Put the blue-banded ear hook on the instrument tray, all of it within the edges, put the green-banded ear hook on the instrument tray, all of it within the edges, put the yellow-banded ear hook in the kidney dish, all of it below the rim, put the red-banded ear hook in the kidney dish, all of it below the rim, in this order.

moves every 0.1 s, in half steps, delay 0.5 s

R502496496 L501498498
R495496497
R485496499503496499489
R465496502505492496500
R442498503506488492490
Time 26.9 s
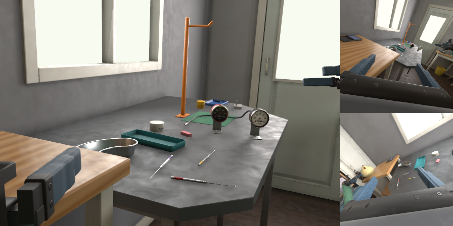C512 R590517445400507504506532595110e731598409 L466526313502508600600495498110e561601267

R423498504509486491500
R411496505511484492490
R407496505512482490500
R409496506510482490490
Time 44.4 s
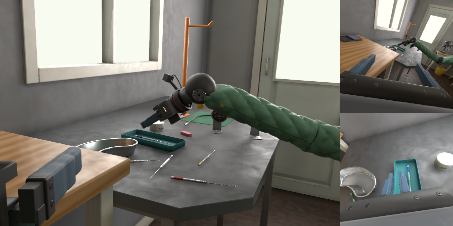C512 R482562484426559531538499592015e642567454 L466526313502508600600495498110e561601267

R492508409501460503500
R493518424499466502500
R495528438499472502500
R496532461499482502500
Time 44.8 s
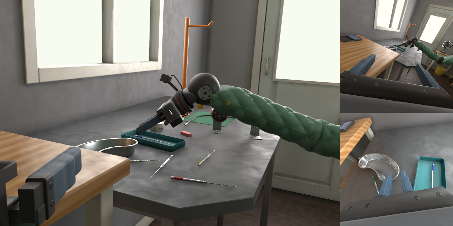C512 R480561465419559507509500600024e645567455 L466527313502508600600495498110e562601266

R500530482500492500500
R501522494
R502514496
R501504498
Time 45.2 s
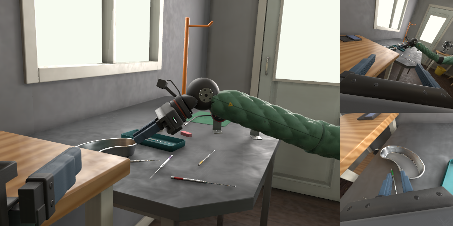C512 R478565447420557485481500598024e645567455 L466527313502508600600495498110e562601267

hold
hold
hold
R493510496
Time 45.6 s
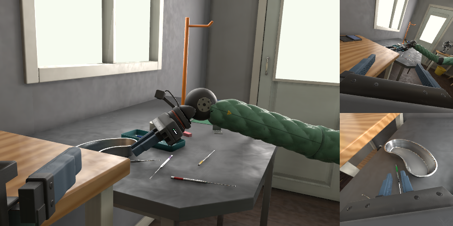C512 R478571445420557482478500597024e645568454 L466526313502508600600495498110e562601267

R485522494
R483522493
R490510497
R496502498 L502496496
hold
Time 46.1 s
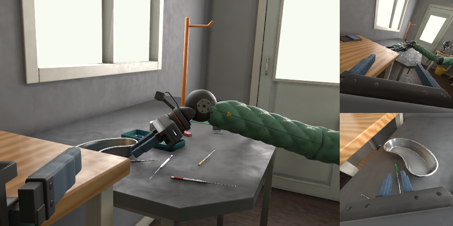C512 R478571445420557482478500597024e645569454 L466526313502508600600495498110e562601266

hold
R501496498500500500476
hold
hold
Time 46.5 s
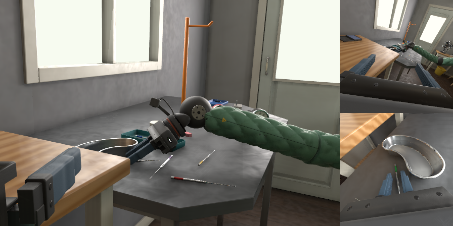C512 R475576444420558482477500597024e643570452 L466527313502508600600495498110e562601267

hold
hold
hold
hold
hold
